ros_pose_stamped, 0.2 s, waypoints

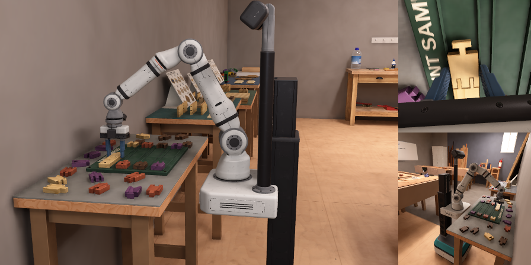R 539 96 36, 0 0 -100, -100 -1 0, 47. Base. Camera -129 1768 505, 18 -96 -21, -98 -18 0
pose: {position: {x: 0.5394, y: 0.0962, z: 0.0361}, orientation: {x: 0.712, y: -0.702, z: 0.001, w: 0.001}}
gripper: {position: 0.0474}
base: {forward: 0.0000, left: 0.0000, turn_left: 0.000}

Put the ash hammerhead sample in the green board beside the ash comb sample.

pose: {position: {x: 0.5394, y: 0.0961, z: 0.0360}, orientation: {x: 0.712, y: -0.702, z: 0.001, w: 0.001}}
gripper: {position: 0.0541}
